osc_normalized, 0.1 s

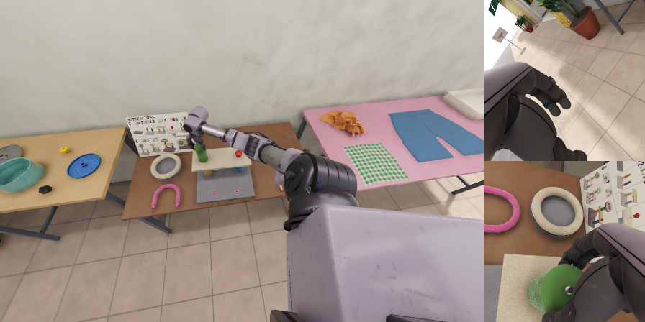R 467 -612 988, -30 17 -94, 90 -26 -33, 53, tips 15 12 124, 23 80 125, 5 81 125, -12 42 57, -28 40 51. L 469 390 978, 15 19 -97, -99 4 -15, 54, tips 16 -12 124, 24 -81 126, 5 -81 125, -11 -40 66, -27 -37 59. Base. Head -84 56. Camera 167 -71 1701, 6 -56 -83, -99 -11 0

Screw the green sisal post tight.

[0.000, -0.003, 0.000, -0.005, 0.001, -0.321, 0.19, 0.000, 0.000, 0.000, 0.000, 0.000, 0.000, 0.000, 0.000, 0.000, 0.000, 0.000, 0.000, 0.000, 0.000, 0.000, 0.000, 0.000, 0.000, 0.000, 0.000, 0.000, -0.13, 0.000, 0.000, 0.000, 0.000, 0.000, 0.000, 0.000, 0.000, 0.000, 0.000, 0.000, 0.000, 0.000, 0.000, 0.000, 0.000, 0.000, 0.000, 0.000, 0.000]
